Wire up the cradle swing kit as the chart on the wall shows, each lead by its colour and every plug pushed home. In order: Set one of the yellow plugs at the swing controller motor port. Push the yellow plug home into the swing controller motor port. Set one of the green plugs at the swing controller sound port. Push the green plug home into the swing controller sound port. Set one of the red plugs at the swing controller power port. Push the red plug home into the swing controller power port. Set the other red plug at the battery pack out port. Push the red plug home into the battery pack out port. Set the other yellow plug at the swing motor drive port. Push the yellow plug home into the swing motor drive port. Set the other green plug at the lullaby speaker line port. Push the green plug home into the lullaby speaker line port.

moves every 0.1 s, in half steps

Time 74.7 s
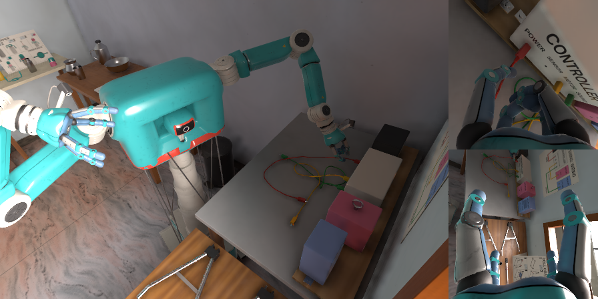C541 R422584364584553514523488403126t500427623i572500623m500572623r428500623e343618350 L603689443549577459560436452000t500484598i522500624m500516574r479500624e565596515

L405478468499494497500
L402486464498492499500
L403490463498492499500
L404496458499492497500
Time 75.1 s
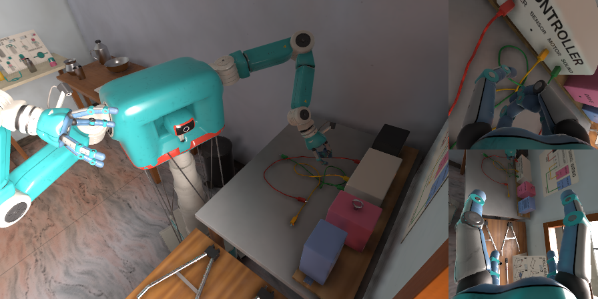C541 R422584364583553514523489403126t500427623i572500623m500572623r428500623e343618350 L582685436553576462562435456000t500484597i522500623m500515574r479500624e566597510

L406500455498492496500
L405502452497492498500
L408506451498490499500e494526394
L410512448499490497500e486532384
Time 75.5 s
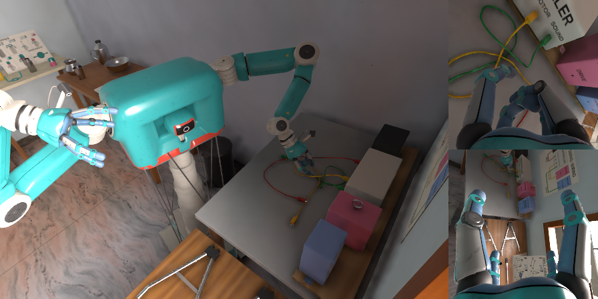C541 R422584364583553514523488403126t500427623i572500623m500572623r428500623e343618350 L562686425556574464563433461000t500484598i522500623m500515574r479500624e567603490

L414516445499492497500
L426520448499492497500
L443524451499492497500
L467530459
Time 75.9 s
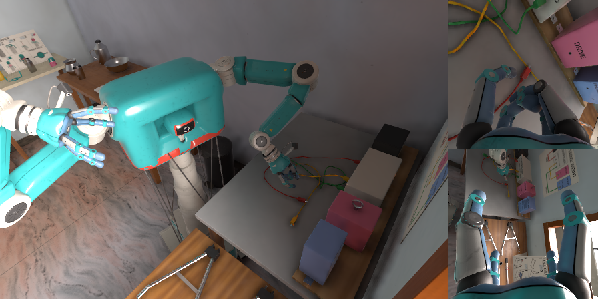C541 R422584364583553514523489403126t500427623i572500623m500572623r428500623e343618350 L547691414560573467564432465000t500484598i522500623m500516574r479500624e562612469

L488530469498498499500
L499516486
L500504496
hold
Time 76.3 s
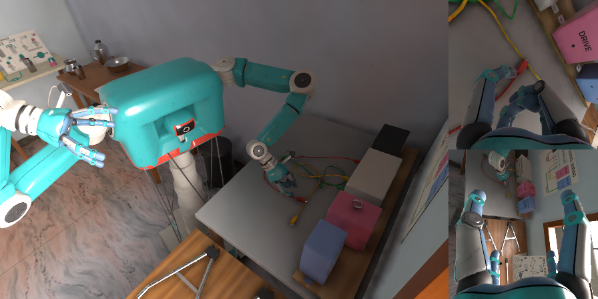C541 R422584364583553514523488403126t500427623i572500623m500572623r428500623e343618350 L545696409561572467564431466000t500484598i522500623m500515574r479500624e559616464

hold
L508510498
L519524493500498500500
L523532488
